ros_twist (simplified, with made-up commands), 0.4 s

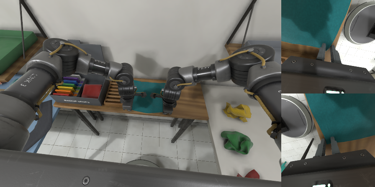R 481 -104 13, 5 0 -100, 100 0 5, 18. L 481 110 13, 5 0 -100, -100 1 -5, 18. Base. Head 6 54. Camera 121 7 679, 58 6 -81, 10 -99 0

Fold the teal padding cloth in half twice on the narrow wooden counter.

right_twist: {linear: {x: 0.000, y: -0.002, z: 0.000}, angular: {x: 0.00, y: 0.00, z: 0.01}}
right_gripper: {position: 0.010}
left_twist: {linear: {x: 0.001, y: 0.002, z: 0.000}, angular: {x: 0.00, y: 0.01, z: 0.00}}
left_gripper: {position: 0.011}
cmd_vel: {linear: {x: 0.000, y: 0.000}, angular: {z: 0.000}}
head: {pan: 0.00, tilt: 0.00}
